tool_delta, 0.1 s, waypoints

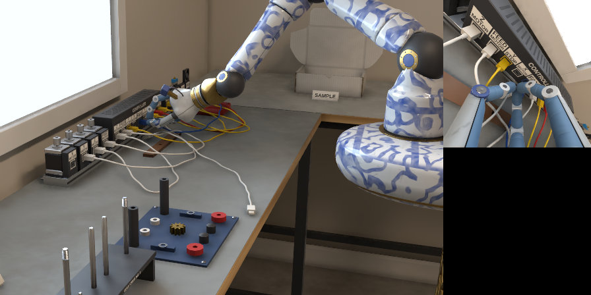R -177 462 1675, -82 48 33, 17 -34 92, 3, tips 0 -11 144, 7 4 142, -7 4 143. Base. Camera 527, 1 31 95, 100 -2 0

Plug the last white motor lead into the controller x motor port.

R493501493500481497515t500494503i508505504m493505504 B500501500
